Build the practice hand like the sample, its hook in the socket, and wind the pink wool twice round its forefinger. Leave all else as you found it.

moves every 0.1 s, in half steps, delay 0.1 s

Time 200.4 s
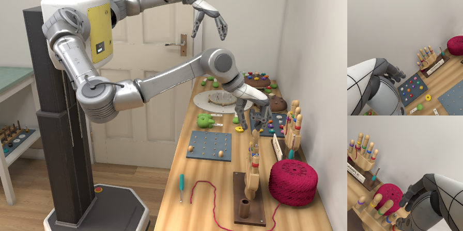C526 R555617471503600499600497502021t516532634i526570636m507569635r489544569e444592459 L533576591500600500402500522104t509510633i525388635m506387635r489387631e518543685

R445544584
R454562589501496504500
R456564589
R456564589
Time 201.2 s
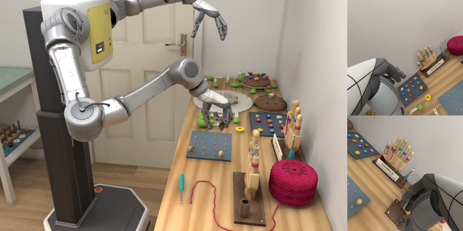C526 R533637505501600499600499506021t516532634i526570636m507569635r489544571e432611464 L533576591500600500402500522104t509510633i525388635m506387635r489387631e518543685

R457564586
R455564587
R455562587500498500500
R456564584500496500500e485548545
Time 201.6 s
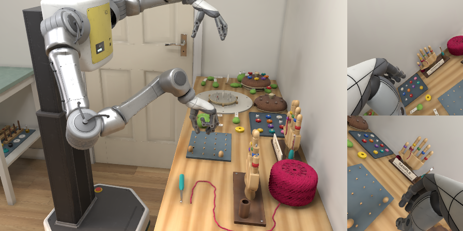C526 R524650523501600499600499508021t516532634i526570636m507569635r489544571e428623472 L534576591500600500402500522104t509510633i525388635m506387635r489387631e518543684

R460566578e485544543
R469564558501498502500
R482556535
R491532514
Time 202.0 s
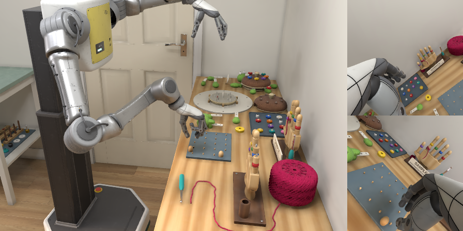C526 R516664538500600499600500510021t516532634i526570636m507569635r489544571e424632481 L533576591500600500402500522104t509510633i525388635m506387635r489387631e518543684

R495510504
hold
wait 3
R499498498
hold
